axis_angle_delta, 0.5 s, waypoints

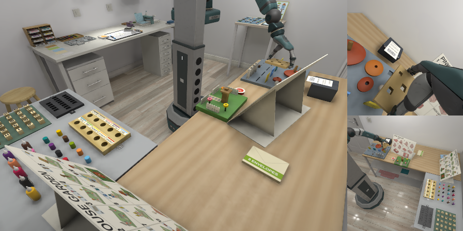R -49 -702 951, -12 1 -99, -1 -100 -1, 96, tips 15 -16 121, 21 111 122, 4 109 125. Base. Camera -1104 -1115 1357, 47 63 -62, 79 -62 -2

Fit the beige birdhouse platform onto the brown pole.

position: 0.1 0.0 0.1; rotation: 0.20 -0.81 0.55 0.3; thumb: -0.2 2.9 0.3; index: -0.1 -3.5 0.7; middle: 0.0 -2.1 0.2
base: -13.7 1.3 -11.6
